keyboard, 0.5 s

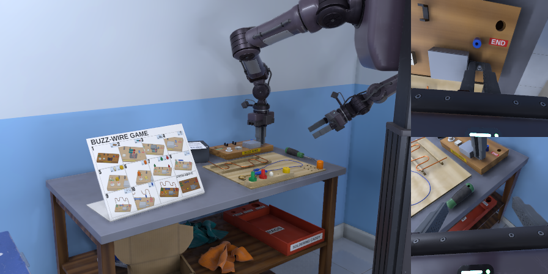R 439 371 1649, -84 54 7, 9 0 100, 110. L 228 416 1676, 1 100 0, 78 0 63, 13. Base. Camera 459, 0 23 97, 100 0 0

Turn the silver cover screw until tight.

L> a1 x13
